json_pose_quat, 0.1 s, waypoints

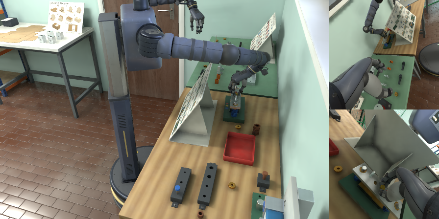R 519 -143 911, -6 0 -100, -99 12 6, 9, tips 15 35 125, 25 58 126, 6 60 125, -10 43 56, -22 42 51. L 417 399 1094, 0 0 -100, -33 94 0, 57, tips 15 -11 124, 24 -82 125, 6 -83 126, -10 -40 66, -21 -40 59. Base. Camera -19 -1329 1672, 10 82 -56, 99 -14 -4
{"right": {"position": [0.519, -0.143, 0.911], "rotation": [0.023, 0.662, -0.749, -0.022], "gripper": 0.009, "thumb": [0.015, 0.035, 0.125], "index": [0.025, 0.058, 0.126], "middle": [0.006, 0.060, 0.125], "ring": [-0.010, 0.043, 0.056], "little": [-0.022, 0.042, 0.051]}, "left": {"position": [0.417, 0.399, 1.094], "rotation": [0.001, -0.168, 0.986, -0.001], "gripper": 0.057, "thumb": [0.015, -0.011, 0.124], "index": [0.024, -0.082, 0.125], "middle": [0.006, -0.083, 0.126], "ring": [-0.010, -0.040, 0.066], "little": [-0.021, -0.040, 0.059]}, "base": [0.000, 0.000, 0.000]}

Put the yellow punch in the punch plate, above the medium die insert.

{"right": {"position": [0.519, -0.143, 0.910], "rotation": [0.024, 0.662, -0.749, -0.022], "gripper": 0.014, "thumb": [0.015, 0.032, 0.125], "index": [0.024, 0.062, 0.126], "middle": [0.007, 0.063, 0.125], "little": [-0.021, 0.042, 0.051]}, "left": {"gripper": 0.056, "ring": [-0.010, -0.041, 0.064]}, "base": [0.000, 0.000, 0.001]}
